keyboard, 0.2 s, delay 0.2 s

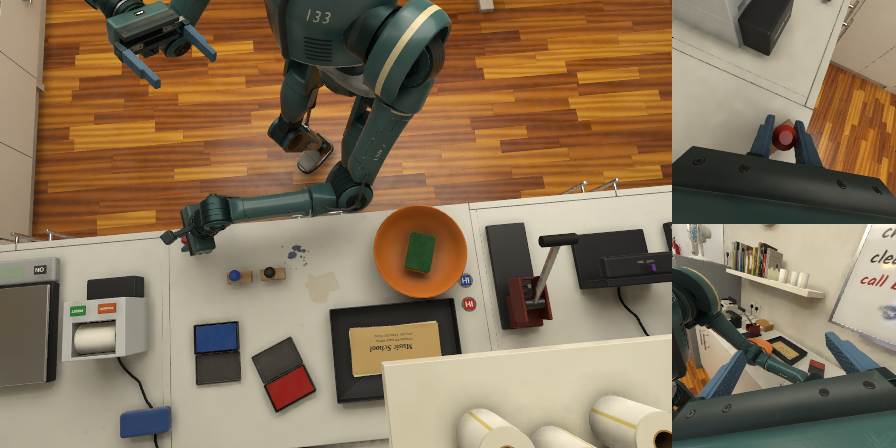R -263 647 406, 72 7 -69, -60 -42 -68, 110. L -378 1026 160, -59 79 -17, -29 -1 96, 26. Camera 1080, 0 98 20, 100 0 0

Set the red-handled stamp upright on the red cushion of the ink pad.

L> d10 r41 s14 q2 x9
